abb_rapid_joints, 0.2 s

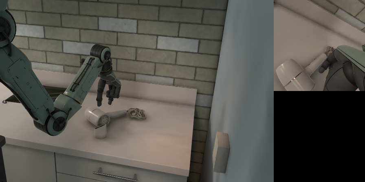R joints 24 21 114 3 -112 -3, 559 -179 127, -23 10 -97, 92 -31 -25, 40, tips 20 15 149, 20 97 150, 8 53 89, -13 48 80. Torso joints 671. Camera -589 -576 671, 91 19 -37, 23 -97 4
MoveAbsJ [23.7,20.9,113.6,2.8,-112.1,-2.8], vmax, fine, tool0;
g_MoveTo 40.3;
Set_thumb [19.6,15.4,148.6];
Set_index [19.7,97.1,150.1];
Set_middle [8.0,52.6,89.5];
Set_ring [-13.4,48.3,79.8];
Set_torso [670.9];

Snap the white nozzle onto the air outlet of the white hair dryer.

MoveAbsJ [21.1,17.5,118.5,-5.3,-113.8,10.2], vmax, fine, tool0;
g_MoveTo 40.2;
Set_middle [8.0,52.6,89.6];
Set_ring [-13.4,48.2,79.2];
